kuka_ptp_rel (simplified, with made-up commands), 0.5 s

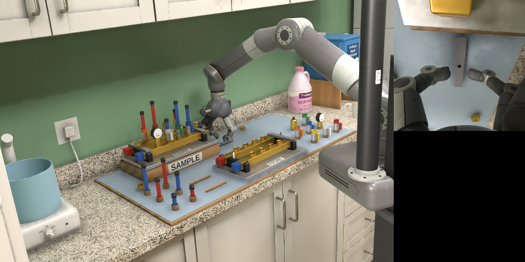R joints -23 51 6 67 -25 73 -17, 679 305 921, 0 0 -100, 90 43 0, 30, tips 0 -28 158, 30 125 157, 0 25 160, -30 124 157. Torso joints 752. Camera -887 789 1502, 92 -23 -31, -27 -96 -9

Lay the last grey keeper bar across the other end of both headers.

PTP_REL {A1 0.05, A2 1.51, A3 0.03, A4 0.72, A5 0.67, A6 -2.73, A7 1.06}
